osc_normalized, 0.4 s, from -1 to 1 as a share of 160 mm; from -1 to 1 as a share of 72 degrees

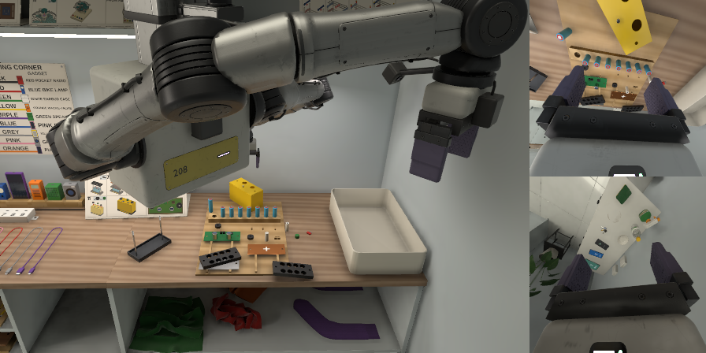R 579 31 723, 0 0 -100, 0 100 0, 94. L -314 508 236, 0 0 -100, 70 71 0, 94. Base. Camera 735 -486 944, -60 64 -47, 72 69 2

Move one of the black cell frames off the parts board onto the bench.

[0.000, 0.000, 0.000, 0.000, 0.000, 0.000, -1.00, 0.026, -0.043, -0.012, 0.000, 0.000, -0.020, -0.51, 0.000, 0.000, 0.000]
